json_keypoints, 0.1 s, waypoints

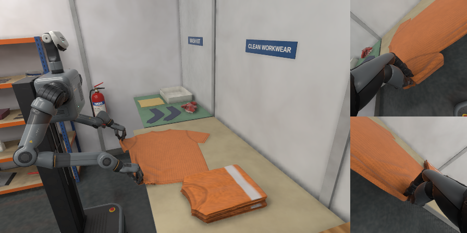R 399 -300 23, 20 1 -98, 98 6 20, 0, tips 7 43 122, 23 44 122, 6 58 129, -13 48 121. L 308 185 45, 0 -1 -100, -100 -6 0, 0, tips 15 -40 124, 24 -53 125, 6 -52 125, -13 -48 121. Base. Camera 444 -1310 791, 17 91 -38, 98 -21 -6
{"right": {"points": [375.1, -300.4, 140.7, 389.5, -300.1, 21.2, 409.1, -299.0, 25.2], "thumb": [6.8, 43.3, 121.6], "index": [23.2, 43.8, 122.5], "middle": [5.6, 58.1, 128.7], "ring": [-12.6, 47.8, 120.7]}, "left": {"points": [308.2, 185.8, 165.4, 298.2, 184.1, 45.4, 318.2, 185.3, 45.4], "thumb": [14.8, -39.7, 124.1], "index": [24.0, -52.7, 125.3], "middle": [5.6, -52.3, 124.9], "ring": [-12.6, -48.0, 121.4]}, "base": [0.0, 0.0, 0.000]}

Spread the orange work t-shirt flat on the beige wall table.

{"right": {"points": [364.8, -298.7, 132.7, 381.0, -299.7, 13.4, 400.5, -298.5, 17.7], "thumb": [22.6, 77.8, 101.5], "index": [21.9, 25.0, 111.4], "middle": [5.6, 35.2, 117.0], "ring": [-12.1, 47.7, 120.6]}, "left": {"points": [309.0, 186.2, 165.0, 298.3, 184.3, 45.1, 318.3, 185.3, 45.0], "thumb": [23.3, -80.8, 100.6], "index": [22.0, -27.6, 113.2], "middle": [5.6, -38.9, 117.9], "ring": [-12.2, -48.0, 121.3]}, "base": [-0.2, 0.0, 0.000]}
